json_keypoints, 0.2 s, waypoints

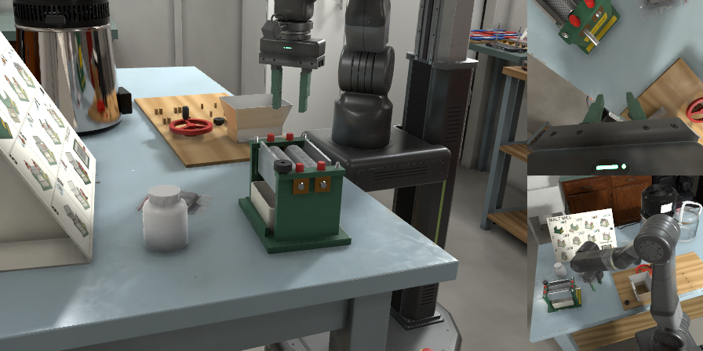R 372 250 977, 0 1 -100, 71 -70 0, 40. Base. Camera 823 1241 1256, -35 -86 -36, -93 37 3
{"arm": {"points": [371.8, 249.8, 1096.7, 350.6, 271.6, 976.7, 393.8, 229.3, 976.7]}, "base": [0.0, 0.0, 0.000]}

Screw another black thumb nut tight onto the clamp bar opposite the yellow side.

{"arm": {"points": [351.0, 203.5, 1090.1, 324.1, 218.1, 970.2, 376.9, 188.6, 970.0]}, "base": [0.1, -0.1, 0.000]}
